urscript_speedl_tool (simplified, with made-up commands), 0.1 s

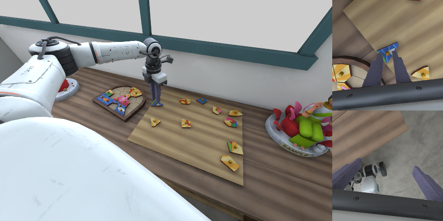R 443 311 -88, 0 100 0, 49 0 -87, 128. L -55 440 497, 0 100 0, 65 0 -76, 24. Base. Head 36 47. Camera 495, 0 73 68, 100 0 0

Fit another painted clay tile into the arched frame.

right: speedl(in_tool([0.000, 0.000, 0.000, 0.00, 0.00, 0.00]), a=5)
right: rq_move(0)
left: speedl(in_tool([0.001, 0.002, 0.040, 0.00, 0.00, 0.00]), a=5)
left: rq_move(208)
set_base([0.000, 0.000, 0.00])
set_head([0.00, 0.00])
